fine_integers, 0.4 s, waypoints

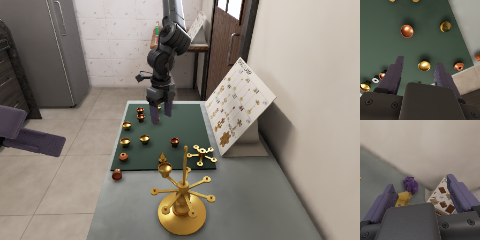R 398 -170 430, 89 42 -17, 38 -48 79, 94. L 244 300 156, 0 0 -100, -15 -99 0, 58. Base. Camera 651 -263 597, -42 72 -55, 85 52 3
39769,-16956,42970,16952,13929,17905,9400,24441,29980,15617,-31310,2420,20,5810,0,0,0

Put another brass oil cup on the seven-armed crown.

39791,-16974,42981,16924,13908,17924,9400,16735,42177,13330,-31433,598,-68,5810,2,-7,0
